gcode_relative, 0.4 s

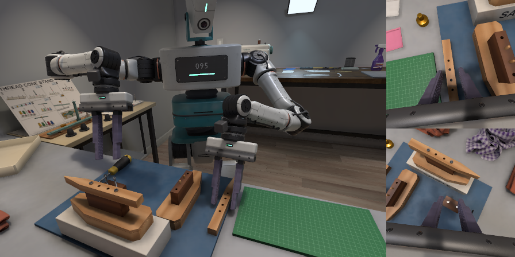R 486 -279 155, 39 -3 -92, -9 -100 0, 38. L 546 26 27, 40 -19 -90, -43 -90 0, 42. Camera 982 -40 422, -92 -1 -38, 1 100 -6

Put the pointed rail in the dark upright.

T2 G91 G1 X0.2 Y0.0 Z-0.8 A0.0 B0.0 C0.0 S1.7
